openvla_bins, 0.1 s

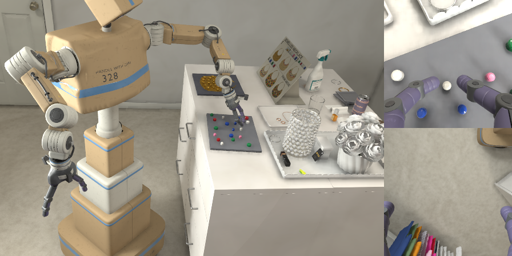R -405 230 1190, -9 82 56, 62 -40 68, 126, tips 0 -74 146, 0 74 147. L 255 -31 1877, 43 82 36, -31 52 -80, 20, tips 0 19 146, 0 -18 147. Base. Camera 1071, 9 -82 -56

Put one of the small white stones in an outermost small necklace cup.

128 128 128 128 128 128 255 128 128 128 128 128 128 128 130 131 128 127 127 42 128 128 128 128 128 128 128 128 128
